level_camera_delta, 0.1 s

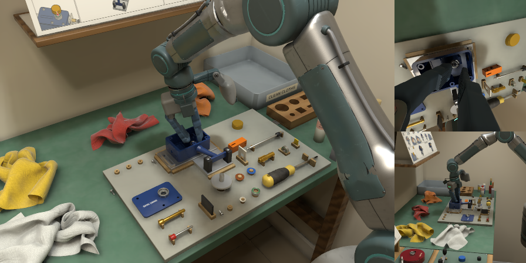R 1 618 796, 24 97 3, 96 -24 12, 19. Base. Camera 695, 0 60 80, 100 0 0

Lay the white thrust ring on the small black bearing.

R500496500500500500500
